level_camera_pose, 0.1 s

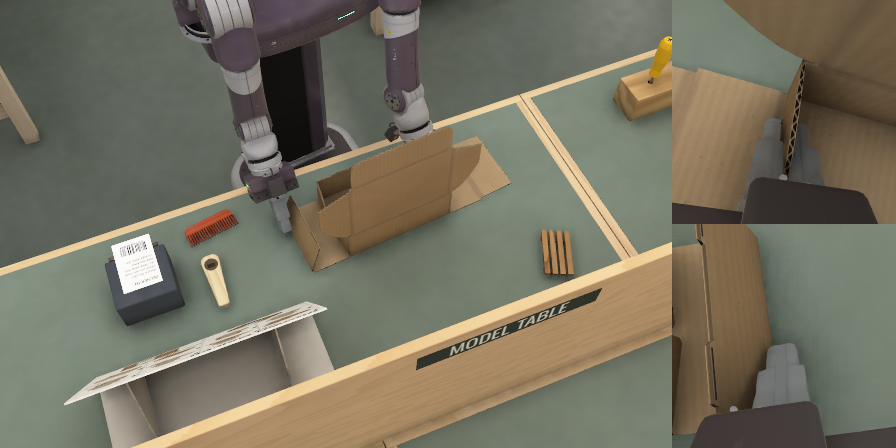R -163 1361 849, 22 80 -56, -90 -5 -44, 0. L 155 1355 917, 32 79 -53, -85 0 -52, 7. Base. Camera 1380, -4 85 53, 100 4 0
R459840462522580444410495456000 L539839479532579447415500448007 B500500500

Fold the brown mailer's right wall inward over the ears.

R461840463523580444410495456000 L539841479533578447415500448000
